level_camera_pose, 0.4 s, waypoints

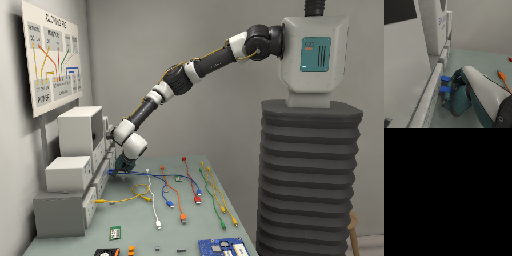R -321 446 1185, -55 84 4, 3 -3 100, 4, tips 17 33 107, 18 58 109, 6 45 63, -10 43 56, -22 42 51. Base. Camera 470, 0 21 98, 100 0 0
R420611546445584504503497600004t500500500i500500500m500500500r500500500l500500500 B500500500

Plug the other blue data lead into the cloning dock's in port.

R417611546444583505503495600000t505526483i506476481m500500501l501499500
